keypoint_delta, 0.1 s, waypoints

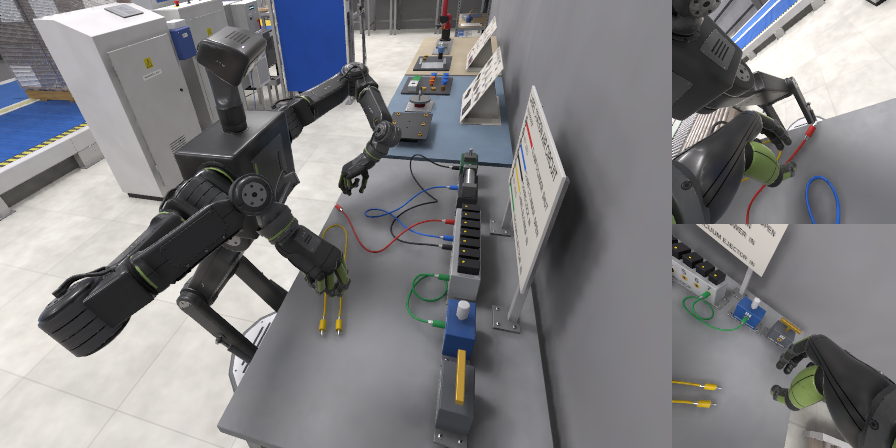R -59 503 462, 0 100 0, 93 0 -37, 24, tips 16 27 124, 24 66 125, 6 66 125, -10 40 66, -21 39 59. L 15 647 1014, 0 100 0, 100 0 2, 24, tips 15 -27 124, 23 -66 125, 6 -66 125, -10 -40 66, -22 -39 59. Base. Camera 749, -5 61 79, 100 8 0

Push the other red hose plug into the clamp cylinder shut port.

R499500501505499497497499500t500500500i500500500m501501500r500500500l500500500 L458503522496501514501501485t499500500i500499501m500500500r500500500l500500500 B500500500
